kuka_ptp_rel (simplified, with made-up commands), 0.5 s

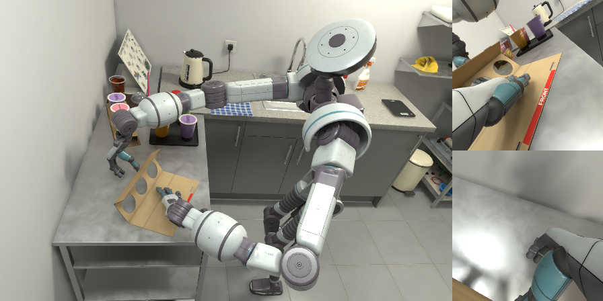R joints 93 0 -78 45 67 -85 57, 839 130 955, -50 12 -86, 83 -19 -52, 86, tips 21 4 153, 30 110 155, 6 111 155. L joints 46 62 -46 104 91 -45 -41, 623 277 863, 8 -13 -99, -49 86 -16, 38, tips 72 -128 92, 38 -179 117, 7 -194 120. Torso joints 521. Base. Camera 502 1147 1978, -6 -77 -63, -99 -4 14

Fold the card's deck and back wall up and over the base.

R: PTP_REL {A1 -1.75, A2 5.44, A3 1.21, A4 17.01, A5 -0.67, A6 -4.84, A7 10.35}
R: GRIP(88.0)
L: PTP_REL {A1 -0.01, A2 -0.06, A3 0.00, A4 -0.21, A5 0.17, A6 -0.02, A7 -0.22}
L: GRIP(21.8)
L: SET_index({index_x -0.7, index_y 2.0, index_z 1.4})
L: SET_middle({middle_x -0.9, middle_y 4.2, middle_z 4.5})
